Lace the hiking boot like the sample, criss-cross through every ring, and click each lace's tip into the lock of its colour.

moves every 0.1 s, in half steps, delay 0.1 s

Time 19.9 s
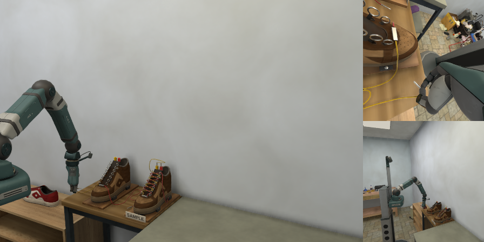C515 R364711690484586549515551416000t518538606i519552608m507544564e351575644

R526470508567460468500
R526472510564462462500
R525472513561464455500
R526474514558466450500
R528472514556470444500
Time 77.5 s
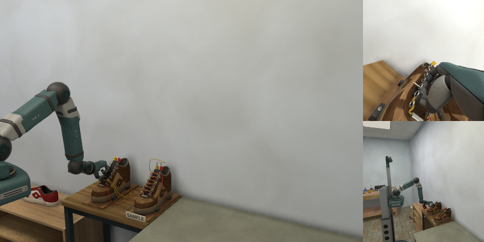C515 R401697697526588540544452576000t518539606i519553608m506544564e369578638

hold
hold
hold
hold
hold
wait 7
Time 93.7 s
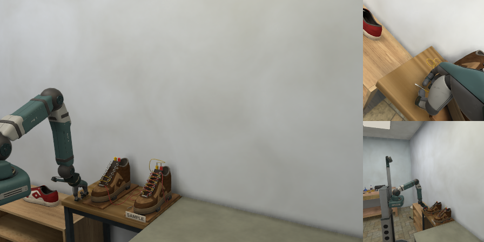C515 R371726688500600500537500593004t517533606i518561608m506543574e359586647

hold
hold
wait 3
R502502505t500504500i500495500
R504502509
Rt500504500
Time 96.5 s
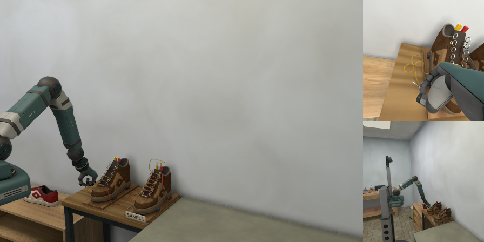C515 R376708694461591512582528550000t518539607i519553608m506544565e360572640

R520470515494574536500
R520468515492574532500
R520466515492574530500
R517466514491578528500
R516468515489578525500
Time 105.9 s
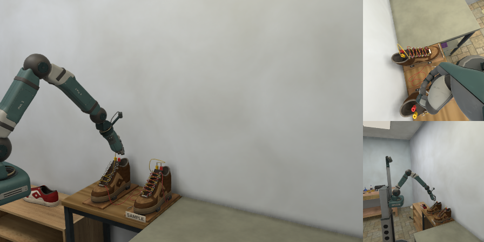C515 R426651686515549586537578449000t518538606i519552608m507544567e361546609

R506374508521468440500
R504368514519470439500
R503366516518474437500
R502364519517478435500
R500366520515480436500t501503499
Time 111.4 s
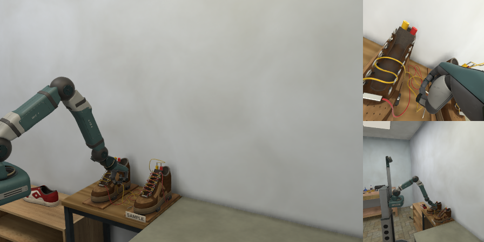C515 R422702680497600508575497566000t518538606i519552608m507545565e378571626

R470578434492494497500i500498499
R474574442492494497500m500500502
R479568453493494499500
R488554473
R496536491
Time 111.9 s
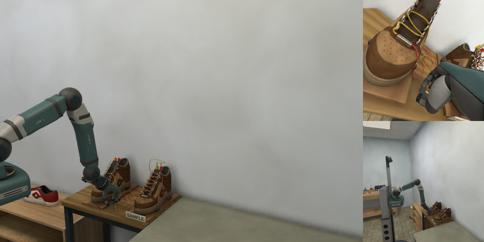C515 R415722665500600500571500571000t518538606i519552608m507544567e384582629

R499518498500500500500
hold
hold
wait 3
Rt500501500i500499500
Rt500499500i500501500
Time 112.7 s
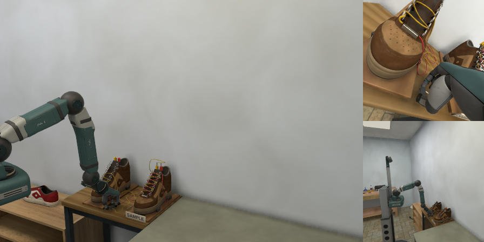C515 R415726664500600500571500571000t518538606i519552608m507544568e386586630

Rt500496500i500503500
Rt500494501i499505500
Rt500494500i499508499m500500502
Rt499498500m500499504
Rm499499505
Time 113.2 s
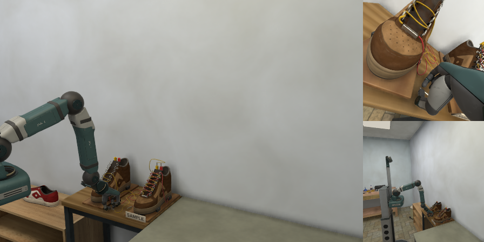C515 R415726664500600500571500571004t518532607i518559608m507544569e386586630

Ri500501500
hold
R502500499m500500502
R509500491500502500500
R514500483500506500500
R517500479500506500500
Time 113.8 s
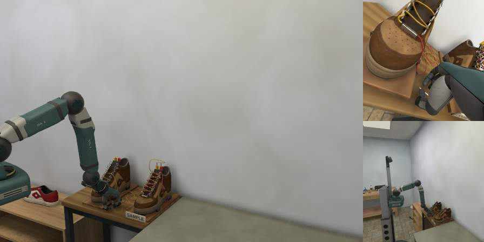C515 R416726664500600500571500570004t517533606i518561608m506543574e386586629

R516502482500506500500
R510502489
hold
hold
hold
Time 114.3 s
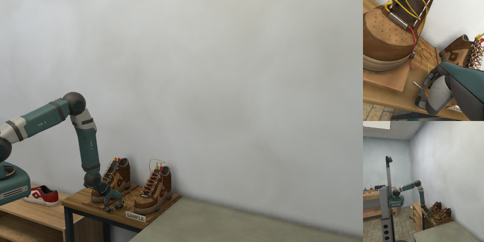C515 R419726660500600500574500567004t517533606i518561608m506543574e388587627

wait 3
Rt500505500i500495500
R500502500
hold
Ri500495500
hold
Rt500501500i500496500
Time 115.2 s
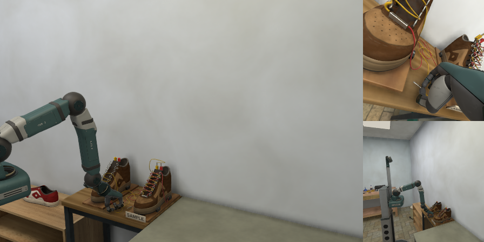C515 R419726660500600500574500567000t517538606i519555608m506543574e388587627

Rt500502500i500496500
Rt500503500
Rt500500499i500499500
Rt501503498i501497498m500501499
Rt501504498i501496498m500500497
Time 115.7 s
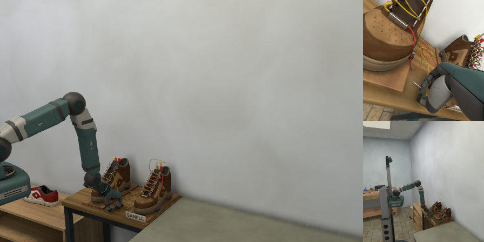C515 R419726660500600500574500567000t517539607i519553608m506543574e388587627

hold
Rm500500497
R498502501m500500497
R498496501m500500497
R500464504501498497500
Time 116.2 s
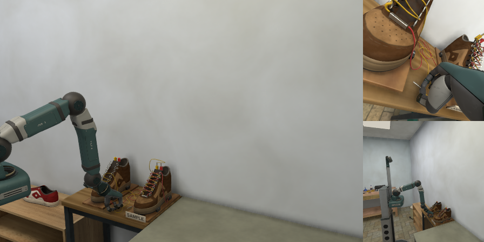C515 R419726660500600500574500567000t518539607i519553608m506543570e388587627

R503430512504498494500m500500497
R505412535510494489500
R510408561516492482500
R511410578520490480500m500501498
R512410585522488477500
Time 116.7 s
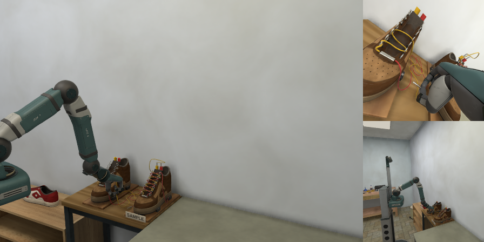C515 R421706670510599509570487570000t518539607i519553608m506543566e382574625

R510412585522488477500
R505420583523490479500
R476446572522488481500
R448474559520484482500
R435496547516484486500
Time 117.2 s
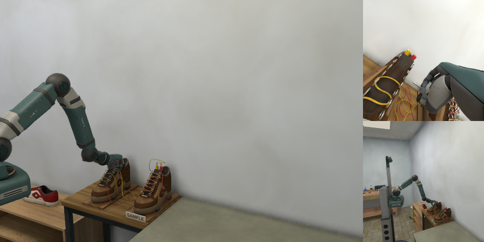C515 R420686691526592531556460572000t518539607i519553608m506544565e374567627

R438508539512486492500
R462518532505490498500
R487522525
R498516516
hold
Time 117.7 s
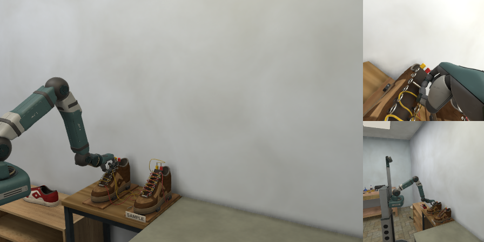C515 R410690701528588539548452574000t518539607i519553608m506544565e370573634

hold
hold
hold
hold
hold
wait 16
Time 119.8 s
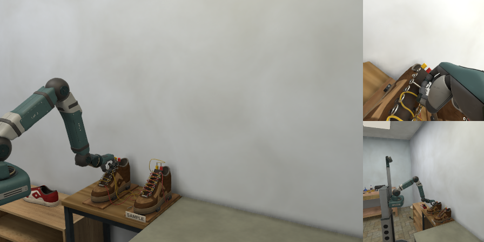C515 R410690701527588539548452574000t518539607i519553608m506544565e370573634

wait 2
R493500503502498499500
R485502507
R482504508500496500500
R484506509
R484506509500496500500
R484504509500496500500
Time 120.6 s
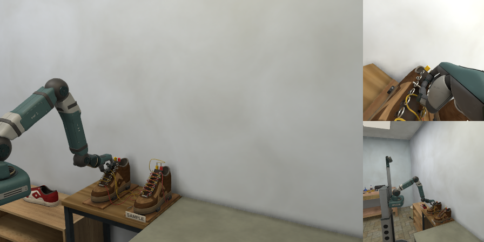C515 R407690703527588540546452575000t518539607i519553608m506544565e369574636

R490502507
hold
Rt500503498
Ri500497498
Rt500502499m500500501
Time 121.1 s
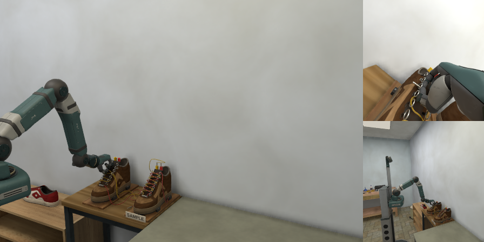C515 R405691704526588541544452576000t518539606i519553608m506544565e368574637

Rm500500502
hold
Rt500500499i500500499m500500502
Rt500497500i499504500m500500502
Rt500495500i499507500m500498505
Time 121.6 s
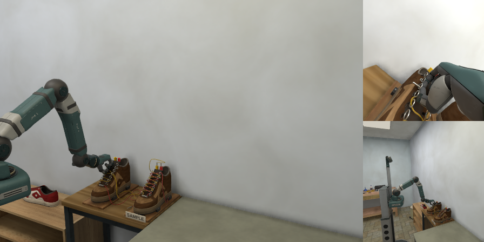C515 R405691704526588541544452576000t517539606i519553608m506544567e368574637

Rt500494500i499508500
Rt501495501m500499504
Rt501496501i500502500
Rm500501502
hold
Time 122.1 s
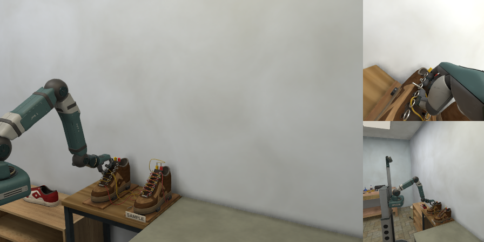C515 R405691704526588541544452576004t517533606i518561608m506543572e368574637

Rm500501502
Rt501499500
R501500497
R500500496
R500500496
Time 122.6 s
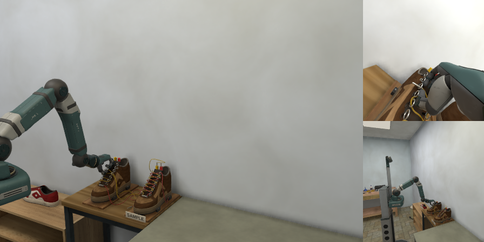C515 R405691704526588541544452576005t517532606i518561608m506544574e368574637

hold
hold
Rt501500501
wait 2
R495486494t501501500
R488474488505500498500
R477482493518498492500
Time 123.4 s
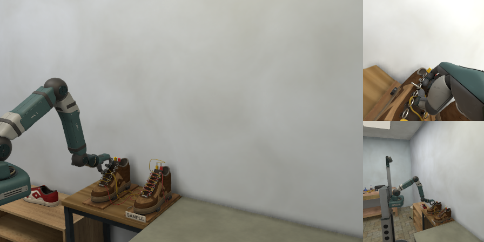C515 R404689703526587541544451575005t518533607i518561608m506544574e368573636

R471498504531496486500t499501500
R475514513529496487500
R486522517522496490500
R499524518513498494500
R507522516
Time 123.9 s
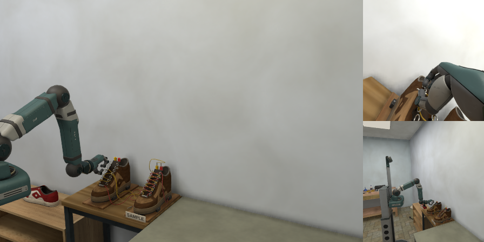C515 R399690705533574559537433564004t518534607i518561608m506544574e368582641

R505514511
R502504504
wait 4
Rm499500500
hold
hold
Rt500504500i500495500
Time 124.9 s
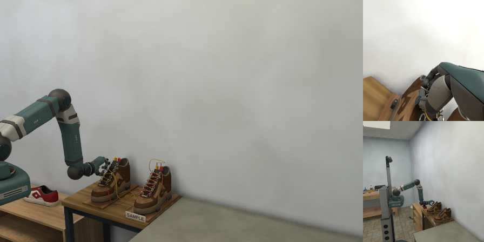C515 R400692707533573560536432564004t518534607i518561608m506544574e368586643

hold
Ri501495500m501500500
Rt500502499i501494499
hold
Rt500502500i500495500
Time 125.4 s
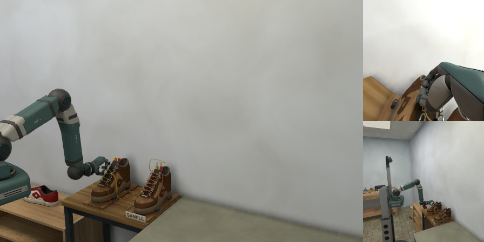C515 R400692707533573560536432564000t518538607i519554608m507544574e368586643

Rt500498499i500499499
Rt500501498i500498498m500500498
Rm500500497
Rt501504499i501497499m500500497
Rm500500497
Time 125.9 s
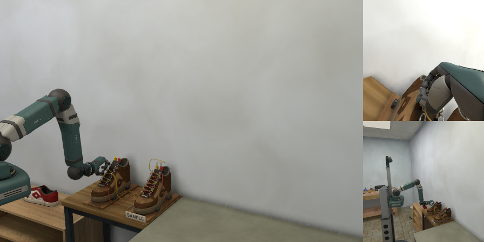C515 R400692707533573560536432564000t518537605i519553607m507544572e368586643

Rm500500497
Rt500503499i500497499m500500497
R492498506500498500500m500500497
R475496513500494500500i500496498m500500497
R464482516505494506500m500500497
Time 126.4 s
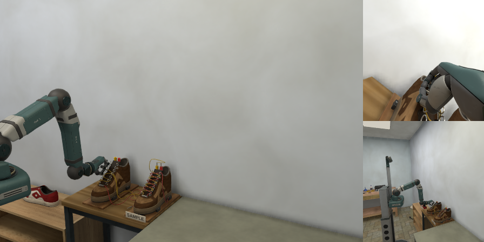C515 R399692708532573560536432564000t518538606i519552608m507544567e368586643

R456458515510496517500
R460426509517500534500
R468398501525506550500
R473382494529510559500
R474378492530510561500
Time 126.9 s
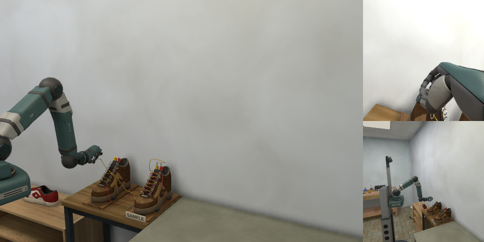C515 R388674711512569571556436553000t518538606i519552608m507544565e361573640

R477378493530510561500
R481374497528510562500
R489370500526510558500
R502366504527510556500
R510364508526512552500
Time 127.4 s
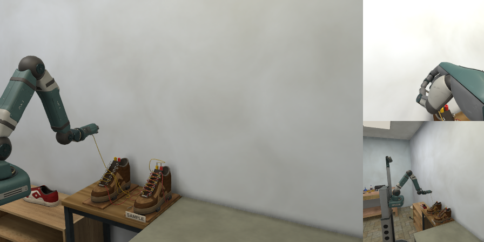C515 R383639710485547587588466533000t518538606i519552608m507544565e351549621

R516362510523512551500
R518360510524510548500
R517360508522510545500
R515358509520508535500
R510356507515504519500
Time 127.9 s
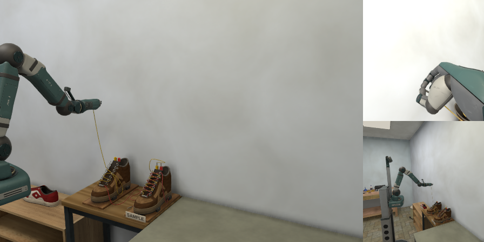C515 R386600713479519596598503520000t518538606i519552608m507544565e341536598

R505356502510502508500
R502356499509502500500
R502356499507500497500
R501356502507500497500
R501366502507500497500
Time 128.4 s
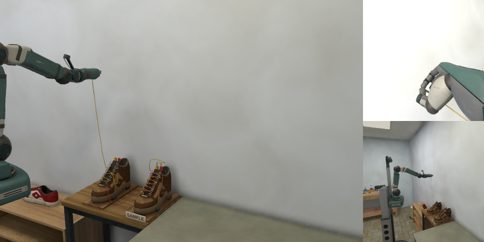C515 R387561714480509598598506520000t518538606i519552608m507544565e333532582

R500388500505500498500
R500406500
R500422500502500499500
R500446500
R502474499
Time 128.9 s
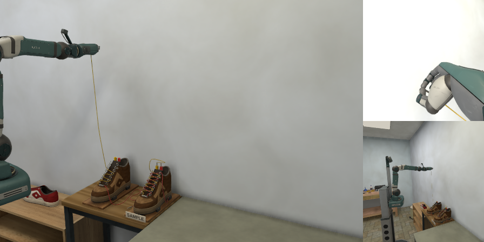C515 R387534714480506598598504520000t518538606i519552608m507544565e331532577

hold
hold
hold
hold
hold
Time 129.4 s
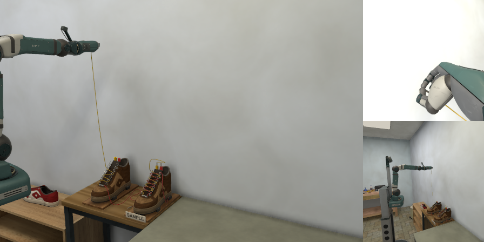C515 R387532714480506598598504520000t518538606i519552608m507544565e331532577

hold
hold
R505558511498500501500
R511616519496500502500
R514642527496500502500
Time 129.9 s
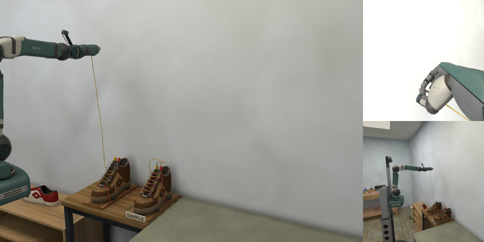C515 R388540715480507598598504520000t518538606i519552608m507544565e332532578

R513640525495500502500
R512640521494500501500
R510638517493500499500
R506640513487498495500
R503640507481498491500
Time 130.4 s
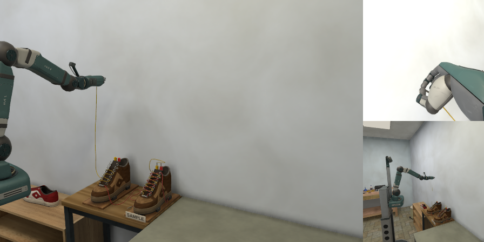C515 R391578721480512597598506519000t518538606i519552608m507544565e338534591

R499638503477496488500
R498636501476496487500
R498636501476494487500
R498638501476494487500
R498636501474492486500
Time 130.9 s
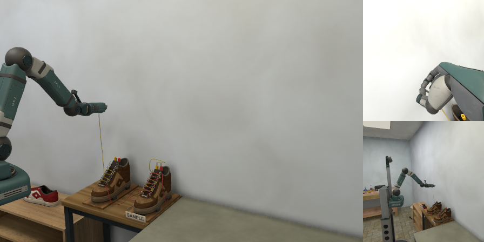C515 R391617722479535591597499523000t518538606i519552608m507544565e345540607

R496636500471490485500
R488630499463484477500
R480622496456476470500
R476610495451470465500
R472600495449466466500
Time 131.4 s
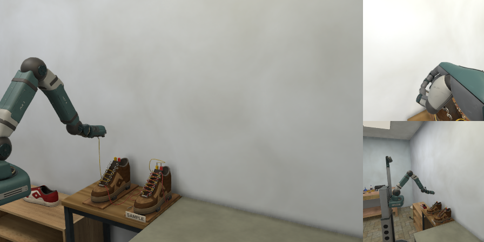C515 R387653721478567571591488540000t518538606i519552608m507544565e352551623

R470596496449462466500
R471596493452458467500
R470598492453454469500
R468600488456454471500
R468600473465458476500
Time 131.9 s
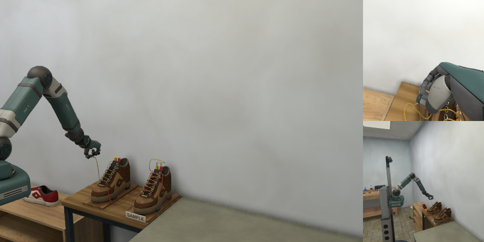C515 R380681717485595526564489576000t518538606i519552608m507544565e354561633

R467598456474464481500
R467590442483474486500
R469584435489482490500
R470582433492486493500
R470580433493488494500
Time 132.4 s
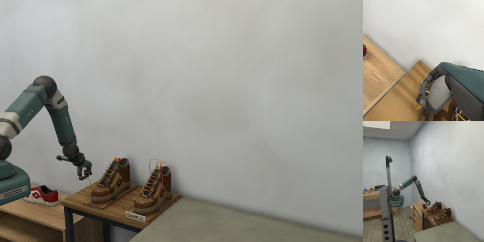C515 R372706703496600504541498591000t518538606i519552608m507544565e354572641

R473576440493488494500
R478570451496490495500
R486556469497494497500
R495538489
R499518498
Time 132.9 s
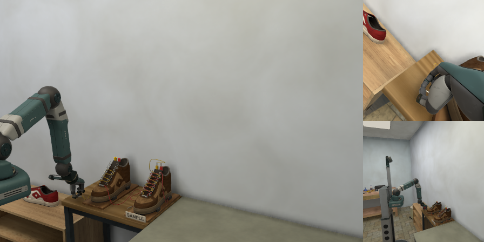C515 R366724690500600500533500594000t518538606i519552608m507544565e355584648

hold
hold
Rt501502499m500501500
Rt500501500i500499500m500501500
Rt500499500i500501500m500499500
Rt500497500i500503500m500499500
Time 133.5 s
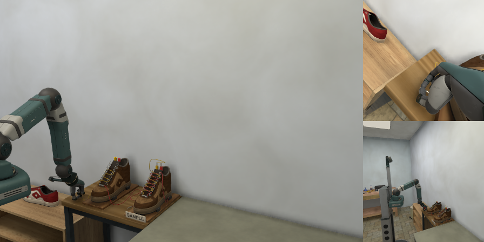C515 R366726690500600500533500594000t518538606i519552608m507545565e356586649

Rt500495500i499505500
Rt500493501i499509499m500500504
Rt500498500i499506500m500500506
Rm499500506
Rm499500505
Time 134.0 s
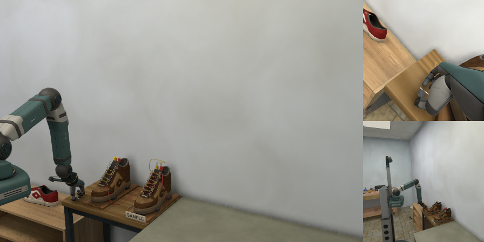C515 R366726690500600500533500594005t518532607i518560608m507543569e356586649

Rm500500502
R502500499m500500502
R511500495500502500500m500500502
R520500491500504500500
R524500489500506500500
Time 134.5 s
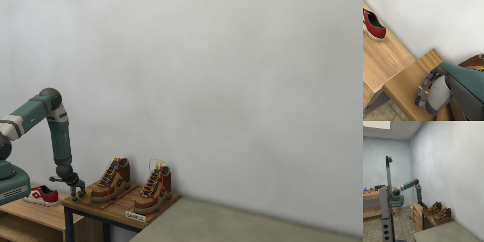C515 R368726689500600500534500594004t518533606i518561608m506543573e356586648

R522502490500506500500m500501501
R515502493500504500500
hold
hold
hold
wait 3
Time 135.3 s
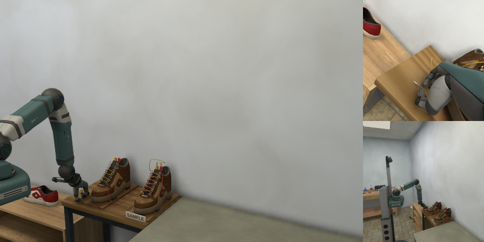C515 R371726688500600500537500593004t518533606i518560608m506544574e359586647

Rt500505500i501495500
R498500501
Rt500504500i501495500
Ri500495500
Rt500501500i500495500
Rt500501500
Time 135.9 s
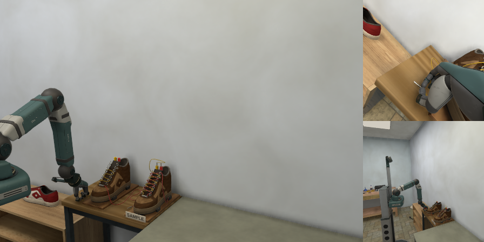C515 R371726688500600500537500593000t518538606i519554608m506544574e359586647

Rt500503500
R500502500t500501499i500499499m500500499
Rt500503498i501497498m500500497
hold
Ri501496498m500500497
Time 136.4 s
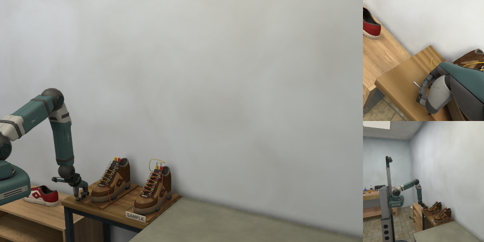C515 R371726688500600500537500593000t518538606i519553608m506544573e359586647

Rm500500497
Rm500500497
Rm500500497
R500494500501502502500
R503462503500514511500m500500497
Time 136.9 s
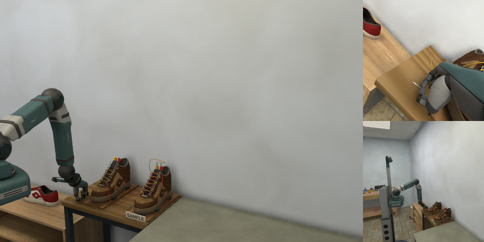C515 R371726688500600500537500593000t518538606i519552608m506544568e359586647

R510430507498530521500
R517428512498548534500
R522444521498562540500m500501498
R528456527497568543500
R529462526497570541500
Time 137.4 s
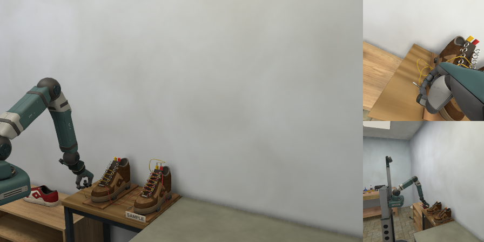C515 R374711692474596504569515571000t518538606i519552608m506544565e359574641

R529462524496572539500
R526462523495572537500
R525462526494574536500
R525462526492576532500
R524462524492576530500
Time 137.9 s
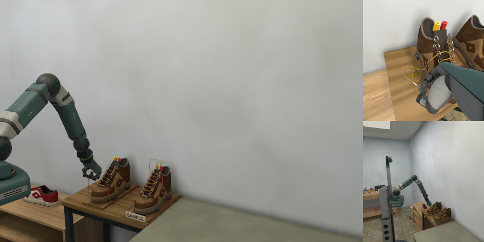C515 R380700700452583527588546513000t518538606i519552608m506545564e360569637

R524460524491576528500
R522458525489576525500
R520458526487578524500
R519460527485580520500
R520462524484578518500
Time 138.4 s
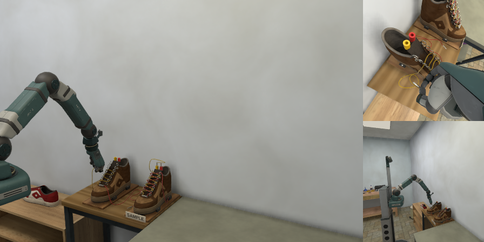C515 R386689707462577552560563451000t518538606i519552608m506545564e359567636

R524470515484578514500
R528478505483580510500
R533490492482580508500
R537500481481578506500
R543508474482574504500
